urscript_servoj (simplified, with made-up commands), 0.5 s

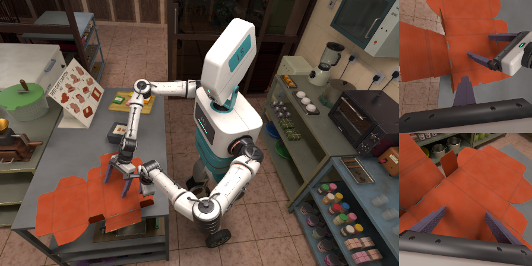R joints 91 21 -119 87 65 -39 53, 588 -38 20, 44 26 -86, 51 -86 0, 120. L joints 97 35 -107 108 86 -59 74, 468 72 97, 17 -24 -95, -2 -97 24, 0. Torso joints 386. Base. Camera 502 643 1073, -33 -62 -71, -92 38 9
right: servoj([1.5858, 0.3664, -2.0780, 1.5179, 1.1341, -0.6737, 0.9167])
right: rq_move(15)
left: servoj([1.6949, 0.6128, -1.8709, 1.8809, 1.4998, -1.0360, 1.2869])
left: rq_move(255)
set_torso([0.386])
set_base([0.000, 0.000, 0.0000])

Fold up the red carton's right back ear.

right: servoj([1.6544, 0.4906, -2.0775, 1.5235, 1.2040, -0.7351, 0.9482])
right: rq_move(150)
left: servoj([1.6917, 0.5211, -1.8729, 1.7830, 1.4225, -1.0052, 1.1413])
left: rq_move(96)
set_torso([0.388])
set_base([0.000, 0.000, -0.0007])
